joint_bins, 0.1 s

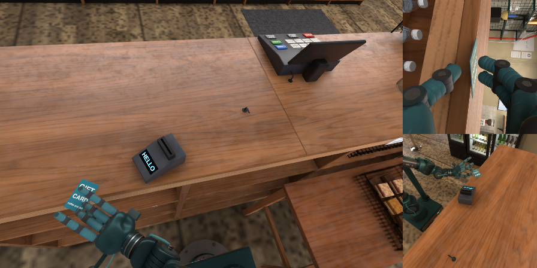R joints -62 0 136 19 -32 14, 363 436 2, 69 70 -19, 13 13 98, 20, tips 0 -20 145, 35 102 129, 12 18 146, -12 18 146, -35 102 129. Camera 213 250 654, 44 -24 -86, -24 -96 15

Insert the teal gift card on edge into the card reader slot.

129 130 126 127 128 127 41 128 128 128 128 128 128 128 128 128 128 128 128 128 128 128
